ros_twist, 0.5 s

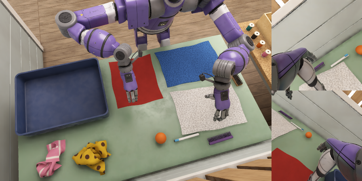R 399 -279 163, 1 0 -100, 100 0 1, 96, tips 15 -12 123, 21 105 124, 4 106 125, -13 106 122. L 600 62 207, 0 0 -100, -100 0 0, 96, tips 15 12 123, 21 -105 124, 4 -106 125, -12 -106 122. Base. Camera 744 -355 1040, -36 10 -93, 25 97 1

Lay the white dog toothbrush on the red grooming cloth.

right_twist: {linear: {x: 0.066, y: 0.039, z: -0.004}, angular: {x: 0.01, y: 0.01, z: 0.00}}
right_gripper: {position: 0.058}
right_thumb: {thumb_x: 0.000, thumb_y: 0.045, thumb_z: 0.001}
right_index: {index_x: 0.000, index_y: -0.046, index_z: 0.001}
right_middle: {middle_x: 0.000, middle_y: -0.043, middle_z: 0.000}
right_ring: {ring_x: 0.000, ring_y: -0.044, ring_z: 0.000}
left_twist: {linear: {x: 0.033, y: 0.017, z: -0.013}, angular: {x: 0.00, y: 0.00, z: 0.00}}
left_gripper: {position: 0.069}
left_thumb: {thumb_x: 0.000, thumb_y: -0.032, thumb_z: 0.003}
left_index: {index_x: 0.000, index_y: 0.027, index_z: 0.003}
left_middle: {middle_x: 0.000, middle_y: 0.023, middle_z: 0.000}
left_ring: {ring_x: 0.000, ring_y: 0.032, ring_z: 0.000}
cmd_vel: {linear: {x: 0.001, y: -0.001}, angular: {z: 0.000}}
